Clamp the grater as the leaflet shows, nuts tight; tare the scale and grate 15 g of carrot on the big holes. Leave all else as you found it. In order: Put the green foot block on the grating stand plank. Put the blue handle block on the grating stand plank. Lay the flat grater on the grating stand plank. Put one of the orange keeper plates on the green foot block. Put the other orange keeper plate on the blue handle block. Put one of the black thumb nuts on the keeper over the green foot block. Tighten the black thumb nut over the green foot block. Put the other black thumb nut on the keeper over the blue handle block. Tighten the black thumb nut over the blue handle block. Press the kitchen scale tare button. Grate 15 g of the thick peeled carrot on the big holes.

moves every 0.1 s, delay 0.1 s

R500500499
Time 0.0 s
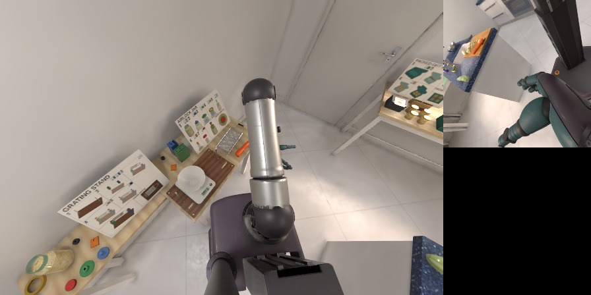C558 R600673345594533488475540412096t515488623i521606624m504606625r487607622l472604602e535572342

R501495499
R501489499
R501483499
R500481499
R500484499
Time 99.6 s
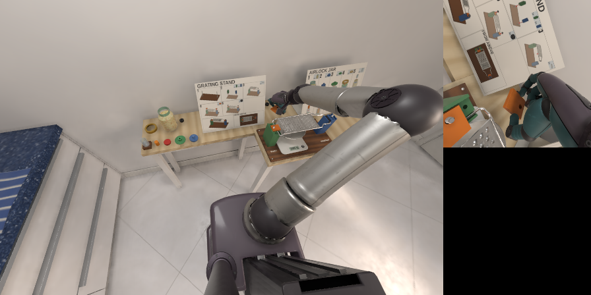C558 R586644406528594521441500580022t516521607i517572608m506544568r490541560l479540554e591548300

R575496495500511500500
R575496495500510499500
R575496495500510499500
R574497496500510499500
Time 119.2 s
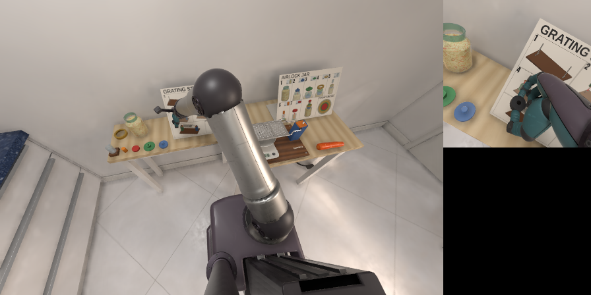C558 R443654387474596492471500596014t517527606i517566608m506545562r490542556l478542551e501547310

B511434500
B510438500
B509443500
B509450500
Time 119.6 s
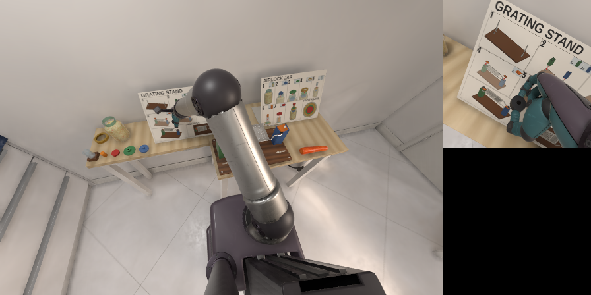C558 R442654387473596492471500596014t517527606i517566608m506545562r490542556l478542551e501547310

B507458500
B506467500
B504476501
B502487500
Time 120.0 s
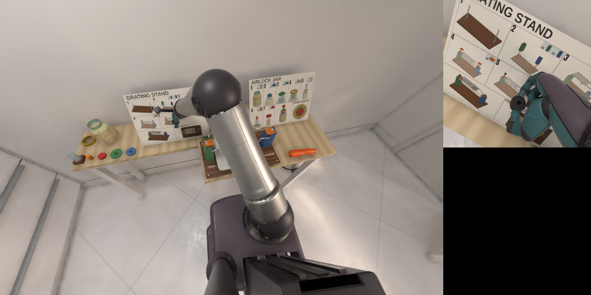C558 R442654387473596492471500596014t517527606i517566608m506545562r490542556l478542551e503547310

hold
hold
hold
hold
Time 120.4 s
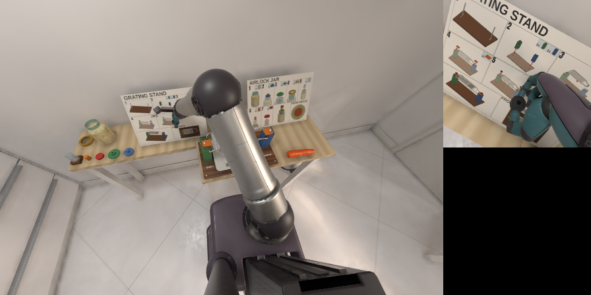C558 R442654387474596492471500596014t517527606i517566608m506545562r490542556l478542551e505547311

hold
hold
hold
R511498492500497500500
R521497484500493500500
